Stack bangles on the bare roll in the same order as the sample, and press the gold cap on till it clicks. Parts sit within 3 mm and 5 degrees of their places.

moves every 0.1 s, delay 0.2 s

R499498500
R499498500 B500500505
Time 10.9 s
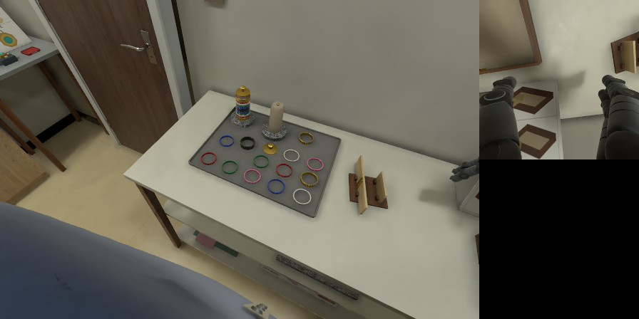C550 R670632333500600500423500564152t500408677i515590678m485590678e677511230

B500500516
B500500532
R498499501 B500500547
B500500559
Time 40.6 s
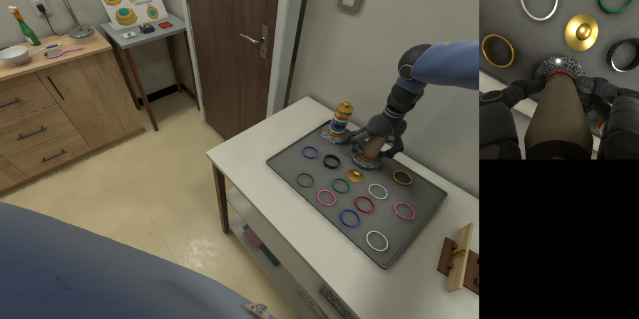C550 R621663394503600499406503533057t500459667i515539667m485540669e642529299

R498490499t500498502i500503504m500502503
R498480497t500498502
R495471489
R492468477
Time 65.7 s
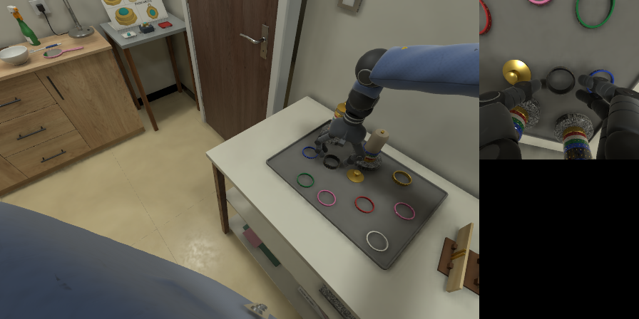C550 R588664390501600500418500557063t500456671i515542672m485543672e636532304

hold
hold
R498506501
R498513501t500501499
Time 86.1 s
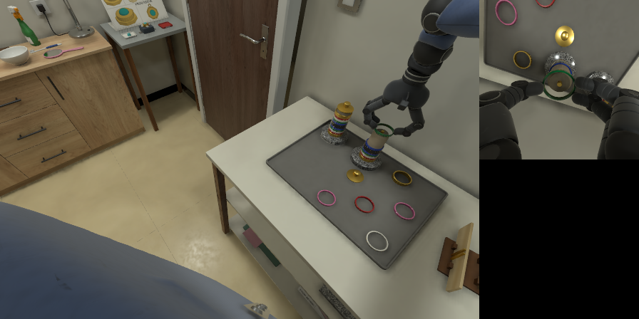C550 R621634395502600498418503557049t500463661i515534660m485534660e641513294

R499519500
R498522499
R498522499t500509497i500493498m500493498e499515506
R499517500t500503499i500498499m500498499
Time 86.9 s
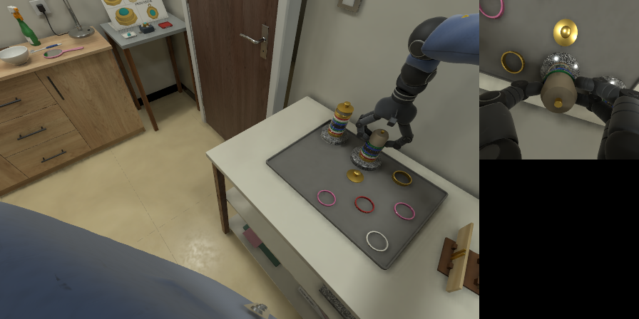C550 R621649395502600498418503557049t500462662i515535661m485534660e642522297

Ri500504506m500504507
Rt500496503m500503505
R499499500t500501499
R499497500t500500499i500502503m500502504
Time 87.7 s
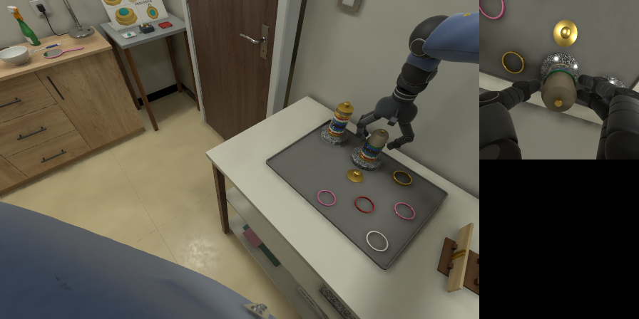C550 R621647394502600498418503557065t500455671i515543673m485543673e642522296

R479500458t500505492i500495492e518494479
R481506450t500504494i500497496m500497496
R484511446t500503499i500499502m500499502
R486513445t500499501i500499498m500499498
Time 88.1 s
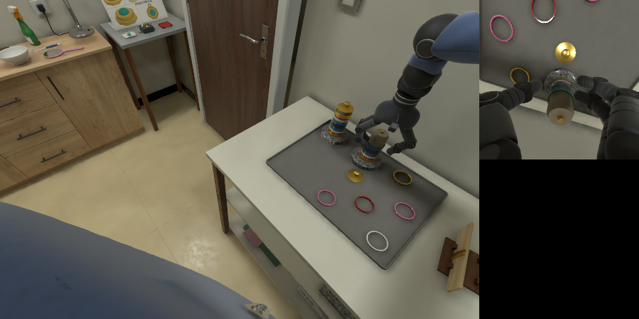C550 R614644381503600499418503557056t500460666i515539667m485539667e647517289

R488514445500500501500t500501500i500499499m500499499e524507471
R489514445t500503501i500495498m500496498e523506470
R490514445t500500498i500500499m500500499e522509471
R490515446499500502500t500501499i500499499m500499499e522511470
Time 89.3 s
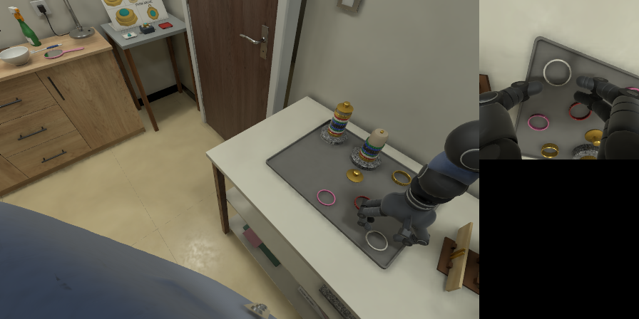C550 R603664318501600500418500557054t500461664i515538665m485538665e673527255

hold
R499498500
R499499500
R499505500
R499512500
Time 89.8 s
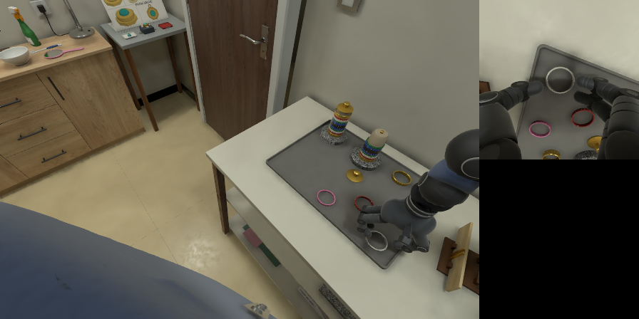C550 R603666315500600500418500557054t500461664i515538665m485538665e674529253

R499514500
R499511500
R498507500
R498505500
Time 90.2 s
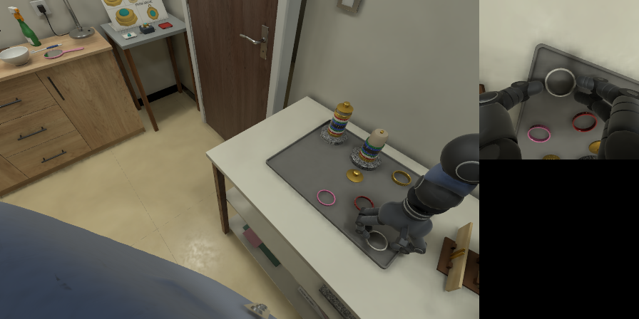C550 R603670315500600500418500557054t500461664i515538665m485538665e674532254

hold
hold
Rt500502497i500496495m500496495
Rt500505495i500495495m500495495
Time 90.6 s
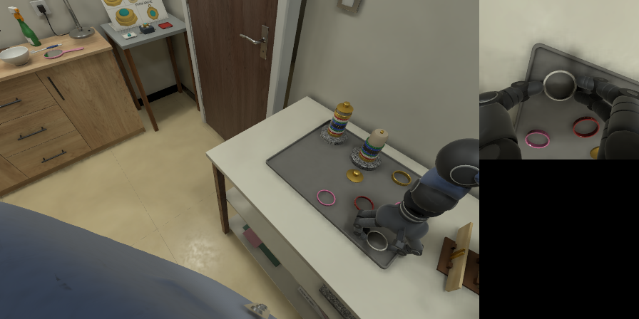C550 R603673315500600500418500557054t500461664i515538665m485538665e674534255

Ri500495496m500495496
Rt500500501i500501500m500501500
Rt500500503i500499500m500499500
Rt500501503
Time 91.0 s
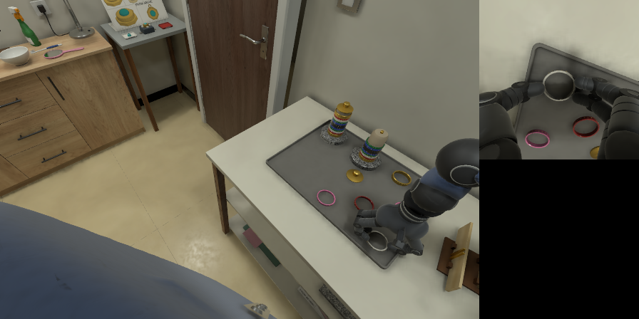C550 R603672315500600500418500557047t500464659i515534661m485534661e674534255

Rt500502500i500497498m500497498
R499498500
R499496500
R499492499t500503499i500498499m500498499
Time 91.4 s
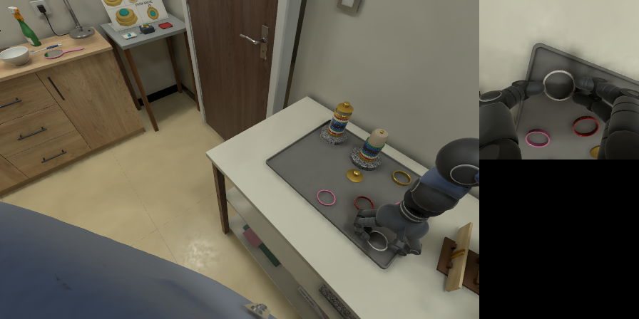C550 R603672315500600500418501557048t500463662i515534661m485534661e674534255

R498488500t500505497i500497499m500497499e500491497
R499478505t500506496i500496499e499484497
R501469512500501500500e497480498
R505464525t500507497i500495499m500495499e495478501
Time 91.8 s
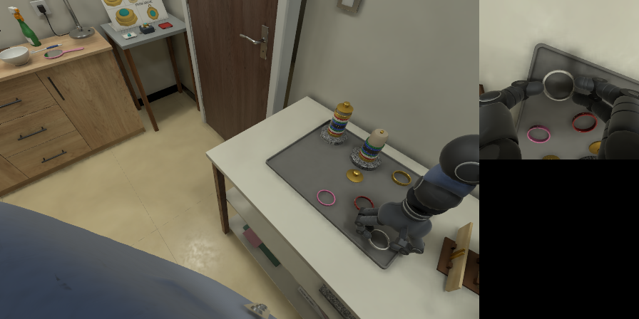C550 R603669315500600500418500557048t500463661i515534660m485534660e674532254

R507465536500501500500e491478508
R509468544499501499500
R509470547499502499500t500508497i500494498m500494498
R509473548
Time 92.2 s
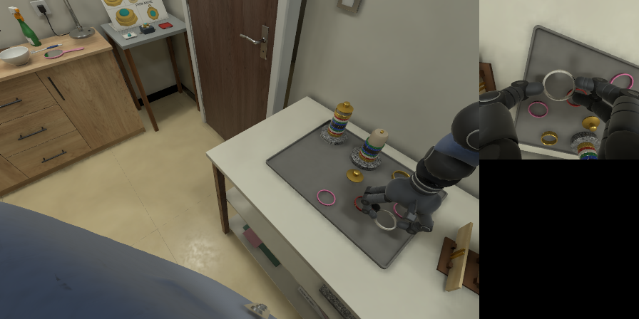C550 R605655327500600500419500558048t500463660i515534661m485534660e671522256

R510475548500502499500t500509497i500493498m500493498e485487521
R510476548500502499500e483486523
R510477550500502499500t500510496i500492497m500492498
R510479550500502499500
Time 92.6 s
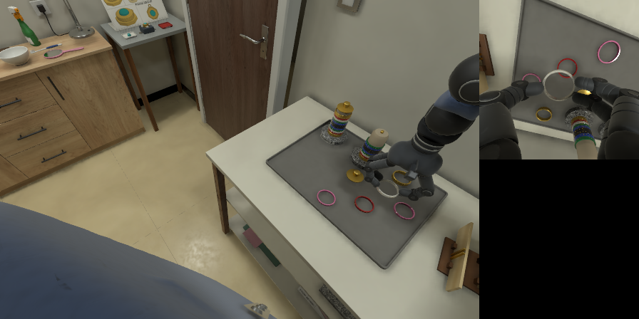C550 R610644347501600499420502560048t500463660i515534661m485534660e665515264

R511481551t500511495i500491497
R511482551501502499500e477496530
R510484551e474496532
R510487551501501498500
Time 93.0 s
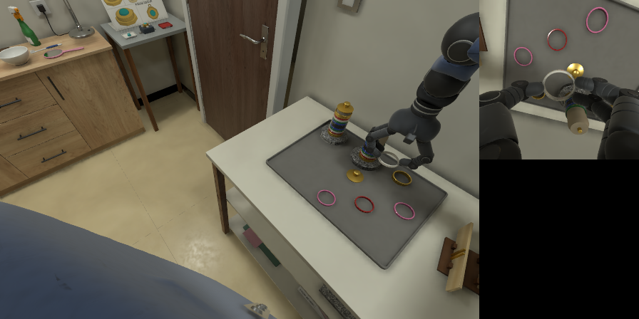C550 R615636368501600498422502562048t500463660i515534661m485534661e657512275

R511491549500501498500
R509496541
R505499529
R502500514
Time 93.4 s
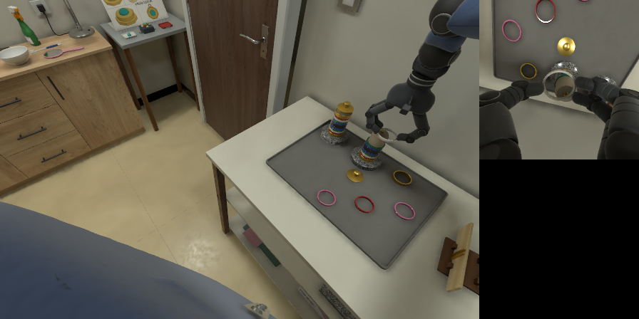C550 R620631389502600497423503564048t500463660i515534661m485534661e646511289

hold
R499499499
hold
hold
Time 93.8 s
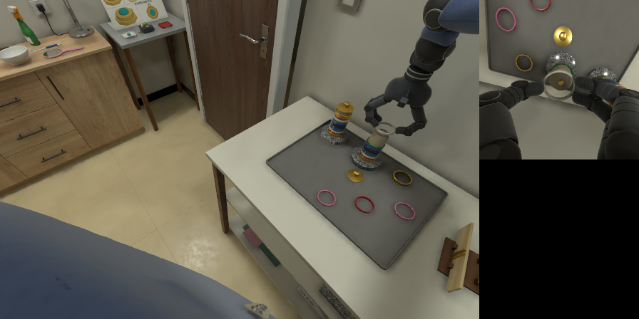C550 R621632394503600497423504564048t500463660i515534661m485534661e641512294

hold
hold
R498499500
hold
hold
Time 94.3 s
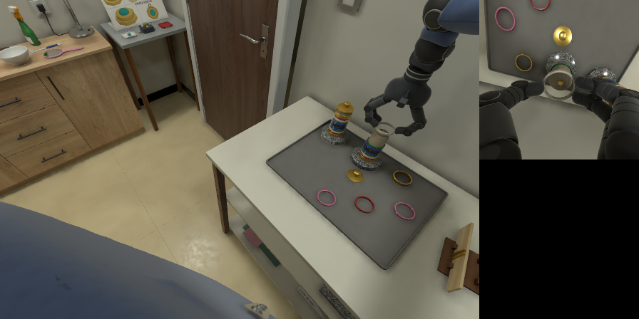C550 R621632394503600498423504564048t500463660i515534661m485534661e641512294

hold
R498502500
R497506500
R497511500
R498514500
R499520500e500514505
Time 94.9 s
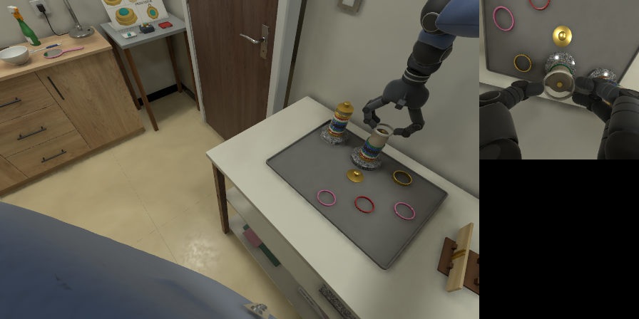C550 R621634394503600498423504564048t500463660i515534661m485534661e641514294

R499525499t500509497i500493498m500493498e500515505
R499524499t500503499i500498499m500498499
R498517500t500499501i500501501m500501501
R498508500t500498504i500502504m500502504
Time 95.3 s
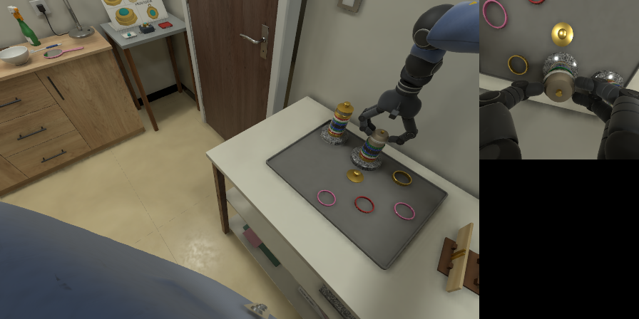C550 R621644394503600497423504564048t500463660i515534661m485534661e641518296

Rt500497505i500504506m500504506
Rt500495507i500504507m500504507
Rt500495505i500503505m500503505
Rt500495504i500502503
Rt500500501m500501501
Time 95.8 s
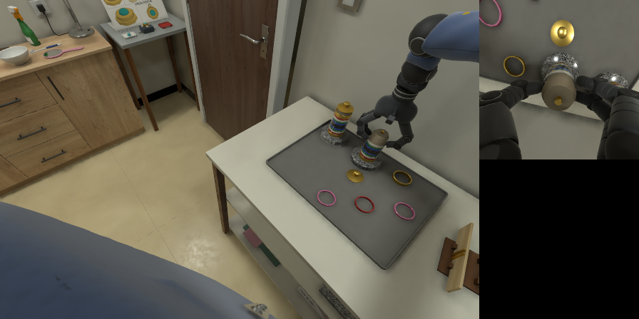C550 R621647394503600498423504564058t500458667i515539668m485539668e642521297

R499498500t500500501i500503504m500503504
R498490499t500500502m500503504
R496482497
R489482487
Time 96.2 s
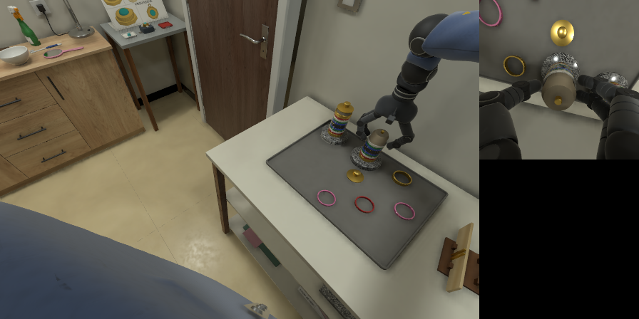C550 R621647394503600498423504564063t500456670i515543672m485542672e642521297

R482490476t500502498i500495494m500496494
R479503464500501500500t500505492i500495493m500495493e517499482
R480513457t500505493i500497496m500497496e520504480
R483520453500500501500t500503499i500500502m500499502e523510478
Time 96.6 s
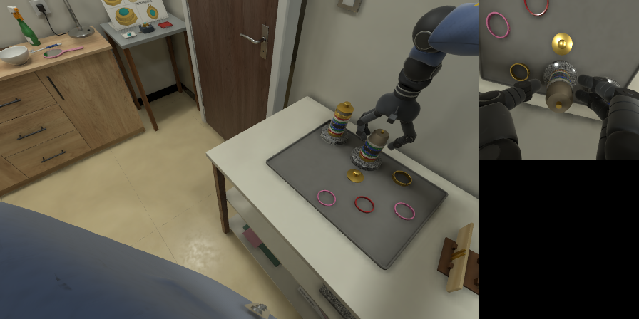C550 R616642388503600498423504564060t500457670i515540670m485540670e645517293

R484523452t500499501i500499498m500499498e524515477
R485525452500500502500t500501500i500499499m500499499e524517476
R486525452t500504501i500495498m500496498e522516477
R487526454500500502500t500500497i500500498m500500498e520517478
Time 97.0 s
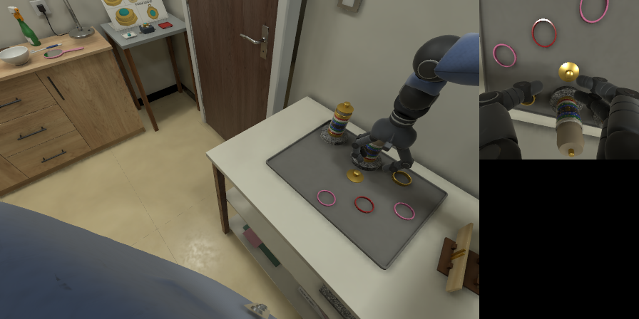C550 R609651368503600499423503564055t500460666i515538667m485538667e654520283

R488526457t500501499i500499499m500499499e519518479
R491523466500500501500t500498498i500502499m500502499e514519485
R494518477e510515490
R496511488t500499499e505509495
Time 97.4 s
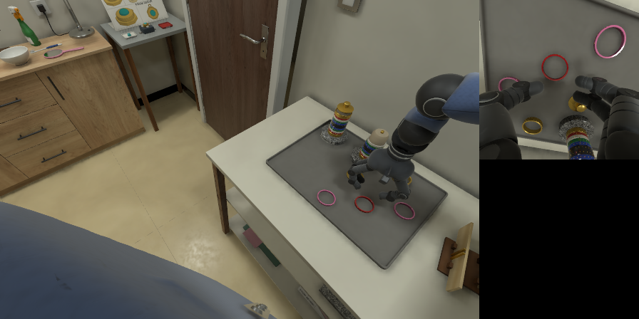C550 R605662350501600500423501564051t500462665i515536665m485536666e662526274

hold
R498499500500500500500
hold
R499499500
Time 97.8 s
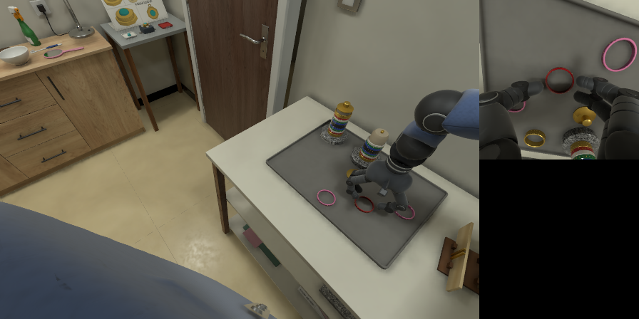C550 R603666345500600500423500564054t500461664i515537665m485538665e664529272

R500505500
R500511500
R499513500
R499511501
R499507501
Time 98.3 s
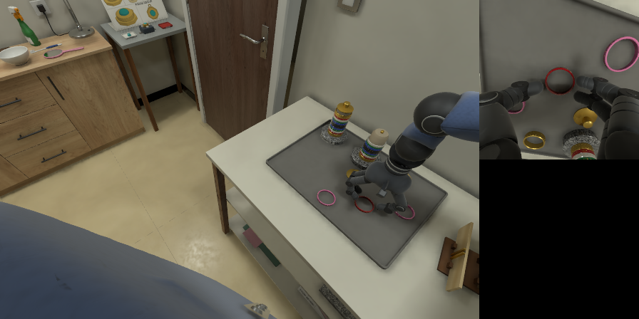C550 R604668346500600500423500564054t500461664i515538665m485538665e664531272

R499504500
hold
R499500499
Rt500502498i500496495m500496495
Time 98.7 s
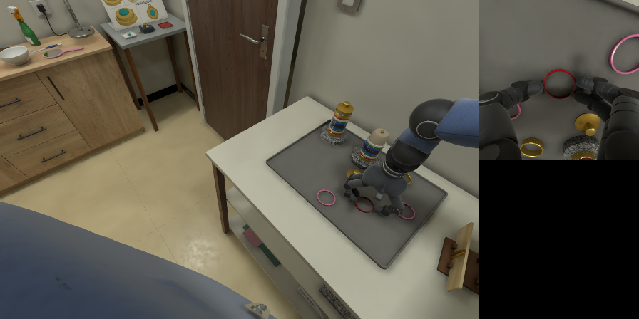C550 R604672346500600500423500564054t500461664i515538665m485538665e664534273

Rt500504495m500495495
Ri500496496m500496496
Rt500501500i500501500m500501500
Rt500501503i500499500m500499500
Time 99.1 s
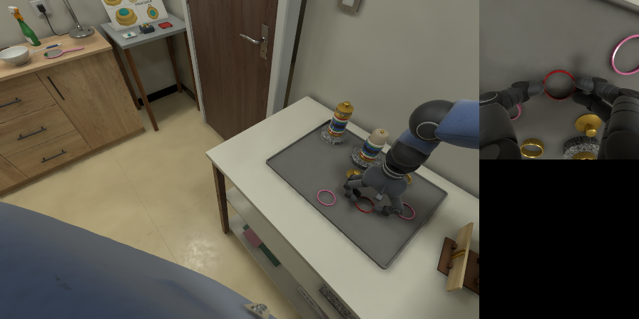C550 R604672346500600500423500564048t500464660i515534661m485534661e664534273

Ri500498500m500498500
Rt500502500i500497498m500497498
R498498500
R499496500
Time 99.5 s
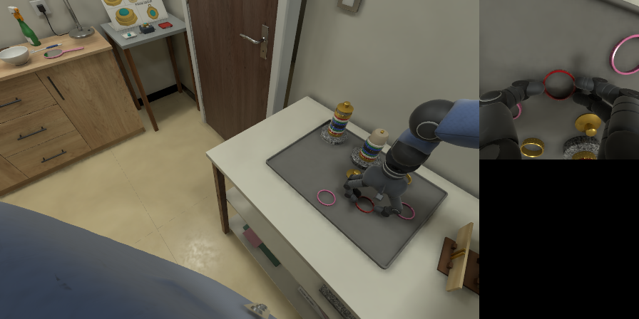C550 R604672346500600500423500564048t500463662i515534661m485534661e664534273

R499492500i500498499m500498499
R499487501t500506496i500497499m500497499
R499477503e499485498
R501466507e498477497
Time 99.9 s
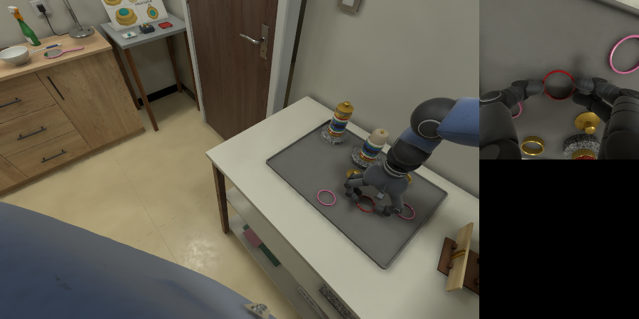C550 R604670346500600500423500564048t500463662i515534660m485534660e664533272

R504458515t500507497i500495499m500495499e495473499
R507456524
R510457532499500499500t500508497i500494498m500494498
R512460536
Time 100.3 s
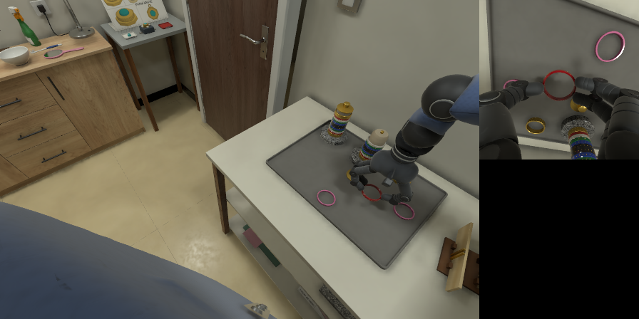C550 R605656350500600500423500564049t500463660i515535660m485535661e663525272

R512464539499500499500t500509496i500493498m500493498
R513467541499500499500e480483520
R514472544e477486524
R515476546t500510496i500491498m500492498e476491526
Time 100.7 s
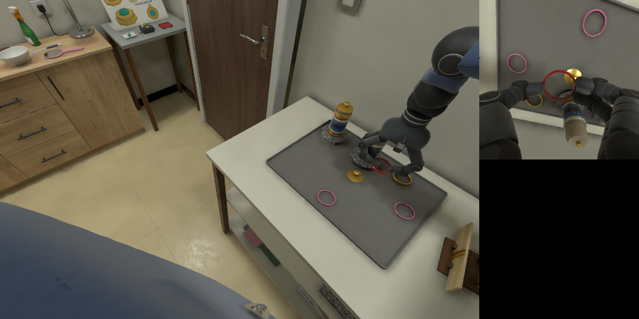C550 R611641365501600499423501564049t500463660i515535661m485535661e658516276

R515483547500500499500
R515488546t500511495i500490497m500491497
R512496538500500498500
R508500527
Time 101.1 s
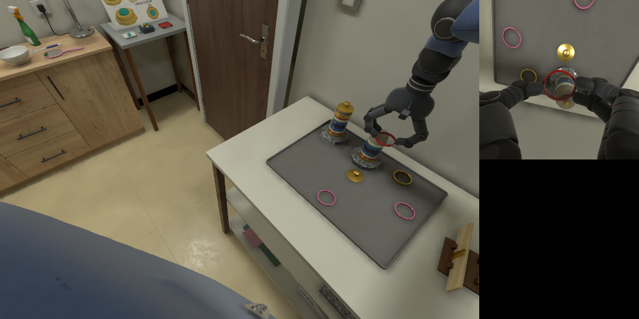C550 R618632385501600498423502564048t500463660i515535661m485535661e648511286

R503501513
R501499503
hold
hold
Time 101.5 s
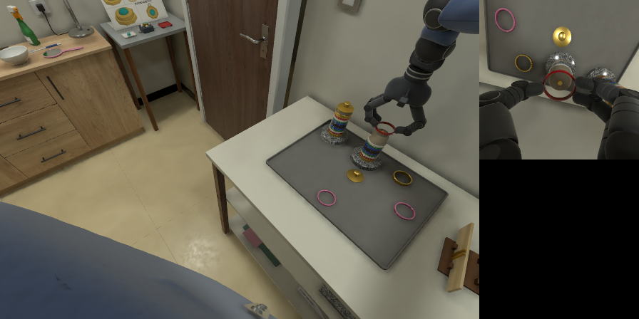C550 R621632394502600497423503564048t500463660i515535661m485535661e641512294

R498503501
R498507501
R498511500
R498513499
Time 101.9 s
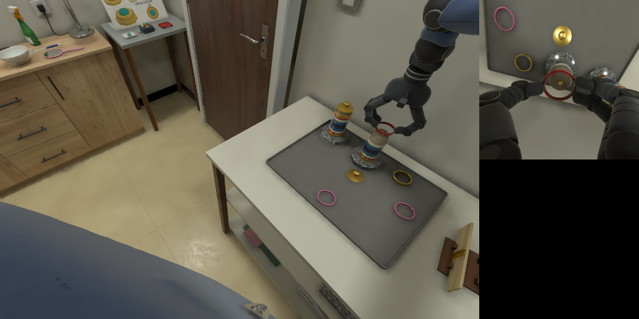C550 R621633395502600498423503564048t500463660i515535661m485535661e641513294

R499518499e500513505
R499522500t500509497i500493498m500493498e499514506
R498520500t500503499i500497499m500498499
R498515500t500499501i500501501m500501501
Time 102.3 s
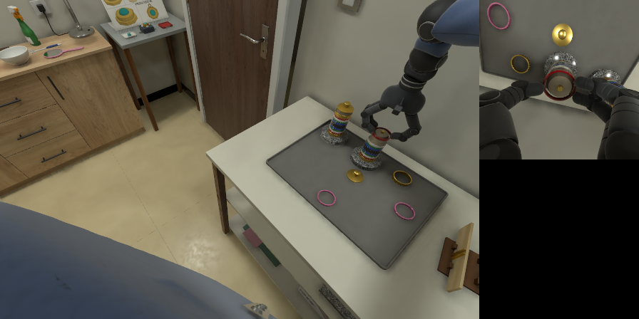C550 R621640394502600498423503564048t500463660i515535661m485535661e642516295

R498506500t500498504i500502504m500502504
Rt500497505i500504506m500504506
Rt500492509i500501505m500504507
Rt500495506i500503505m500503505
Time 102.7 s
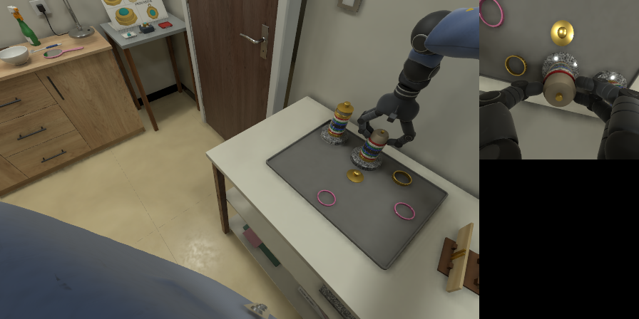C550 R621645394503600498423503564052t500462663i515536664m485536664e642520296

Rt500498502
R499499500t500498501m500501501
R499497500t500500501i500503504m500503504
R499487499t500500502i500503504
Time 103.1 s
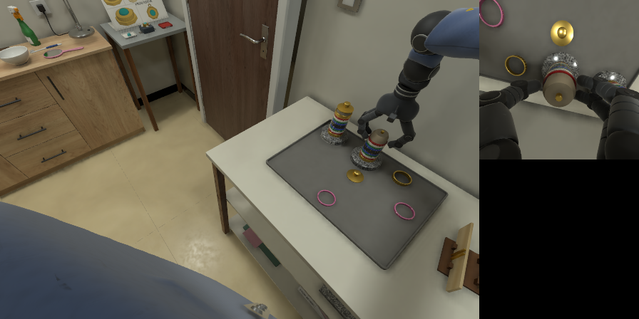C550 R621645395503600498423503564061t500456669i515540670m485540670e642520296

R499475499
R499464499
R502459496t500500499i500499499m500499499e500478491
R513464486500500501500e509479482
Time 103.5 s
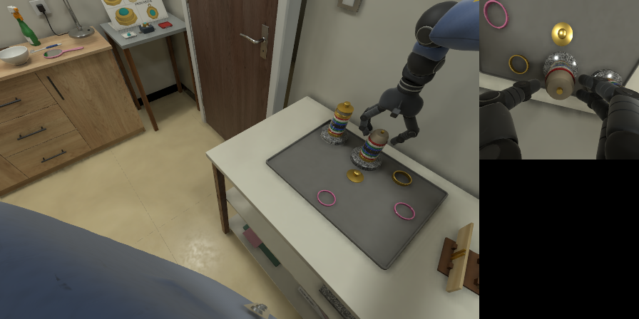C550 R621639394503600498423503564065t500456671i515543674m485544673e642518295

R526473475e519484473
R534492467500500501500e526495468
R537507465
R533525468500500501500
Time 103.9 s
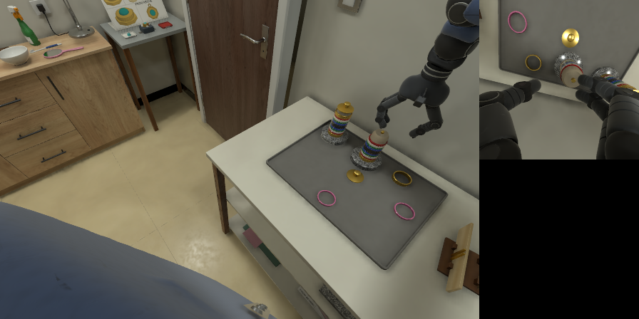C550 R629626387502600499423502564064t500456670i515542673m485542672e647509287

R526536475
R518546481e517528490
R513550487e512530496
R508551491501500500500e509532500
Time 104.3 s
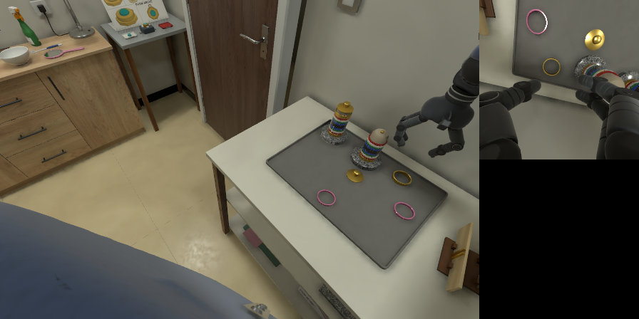C550 R641638376500600499423501564064t500456670i515542672m485542672e657513275

R505550494e507534502
R503540496e504529504
R500529498e502523504
R498514499e500513504
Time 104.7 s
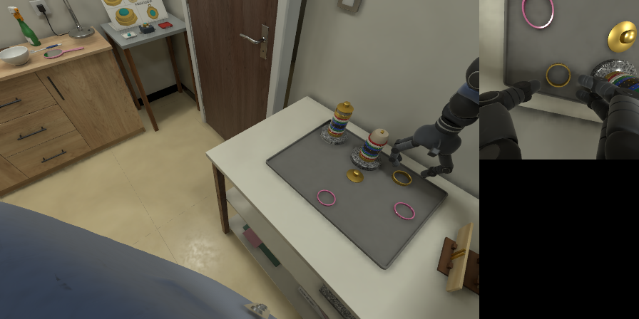C550 R645659372500600500423500564064t500456670i515542672m485542672e661525274

R498504500
hold
hold
hold
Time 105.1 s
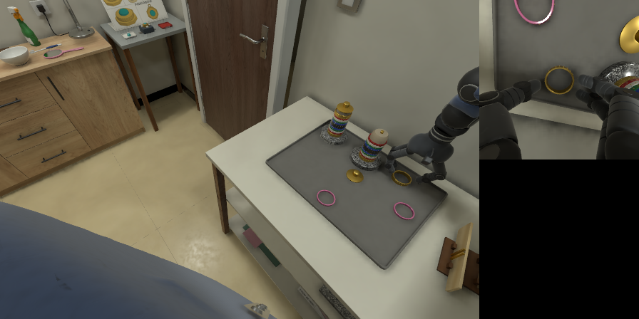C550 R645665372500600500423500564064t500456670i515542672m485542672e662530275

hold
R499504499
R499510499t500501500
R499513499t500501499i500499498m500499498
R499511500t500503497i500498496m500498496
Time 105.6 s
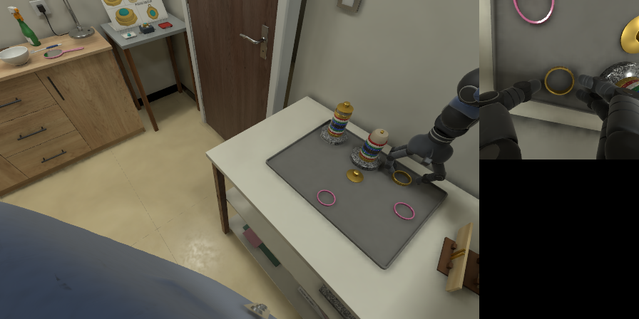C550 R646667372500600500423500564064t500456670i515542672m485542672e662531275

R499507500t500503499i500498500m500498500
R499505500t500501498i500499498m500499498
Rt500501501i500498500m500498500
Rt500505500i500496499m500496499
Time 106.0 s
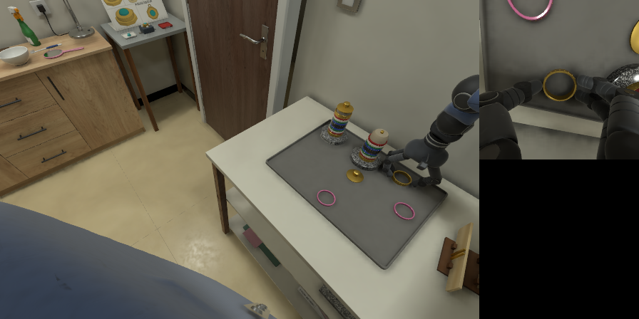C550 R645671372500600500423500564059t500459668i515540670m485541670e662534276

Rt500509498i500493498m500493498
Rt500511498i500493498m500492498
R498499500i500494498m500494498
R498497500t500509498i500494498m500494498
